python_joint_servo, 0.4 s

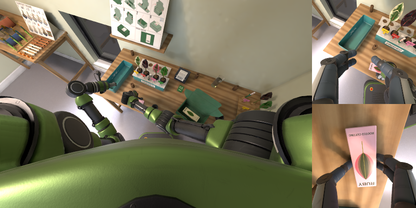R joints -54 26 51 -41 -66 -98, 460 187 17, 0 0 -100, -97 25 0, 51, tips 0 -33 145, 12 34 146, -12 34 147. L joints 34 -5 130 58 -107 69, 481 321 291, 64 0 -77, 0 -100 0, 34, tips 0 26 145, 12 -25 147, -12 -25 146. Torso joints 710. Base. Head 0 69. Camera 89 2 910, 36 0 -93, 0 -100 0
right.servo_j([-0.940, 0.459, 0.890, -0.711, -1.159, -1.715])
right.gripper.move(0.051)
right.move_thumb(0.000, -0.033, 0.145)
right.move_index(0.012, 0.034, 0.146)
right.move_middle(-0.012, 0.034, 0.147)
left.servo_j([0.585, -0.085, 2.275, 1.007, -1.874, 1.204])
left.gripper.move(0.034)
left.move_thumb(0.000, 0.026, 0.145)
left.move_index(0.012, -0.025, 0.147)
left.move_middle(-0.012, -0.025, 0.146)
torso.move(0.710)
base.move(0.000, 0.000, 0.000)
head.move(-0.001, 1.200)

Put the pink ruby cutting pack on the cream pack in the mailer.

right.servo_j([-0.939, 0.447, 0.938, -0.702, -1.187, -1.741])
right.gripper.move(0.035)
right.move_thumb(0.000, -0.025, 0.144)
right.move_index(0.012, 0.026, 0.146)
right.move_middle(-0.012, 0.026, 0.146)
base.move(0.000, 0.000, 0.001)
